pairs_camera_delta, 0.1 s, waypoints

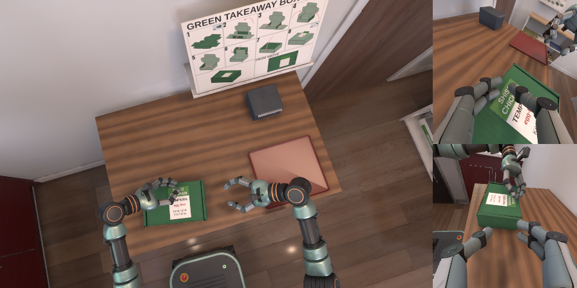R 50 175 985, -85 14 52, -16 -99 0, 40, tips 0 -29 146, 12 28 147, -12 28 147. L -152 159 1037, 76 -24 60, 57 69 -44, 11, tips 0 14 146, 12 -13 147, -12 -16 147. Base. Camera 1147, 0 -21 -98

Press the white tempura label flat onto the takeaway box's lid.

R: position x=+1 y=+1 z=+0 rotation rx=+0.0 ry=+0.1 rz=+0.0 grip=+1 thumb thumb_x=+0 thumb_y=+0 thumb_z=+0 index index_x=+0 index_y=+0 index_z=+0 middle middle_x=+0 middle_y=+0 middle_z=+0 | L: position x=+5 y=+29 z=-6 rotation rx=+0.3 ry=+4.4 rz=+1.7 grip=-1 thumb thumb_x=+0 thumb_y=+0 thumb_z=+0 index index_x=+0 index_y=+0 index_z=+0 middle middle_x=+0 middle_y=+2 middle_z=+0 | base forward=+0 left=+0 turn_left=+0.0
